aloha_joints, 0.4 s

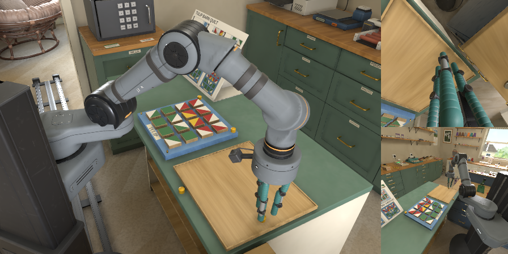R joints 55 38 42 81 -18 67 -68, 126 -561 50, 0 0 -100, -69 -73 0, 31. Torso joints 733. Base. Camera -411 -568 671, 76 29 -58, 36 -93 0
[0.965, 0.663, 0.727, 1.411, -0.317, 1.177, -1.194, 0.24, 0.733, 0.000, 0.000, 0.000]

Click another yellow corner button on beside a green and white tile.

[0.964, 0.666, 0.732, 1.414, -0.314, 1.166, -1.191, 0.24, 0.733, 0.000, 0.000, 0.000]
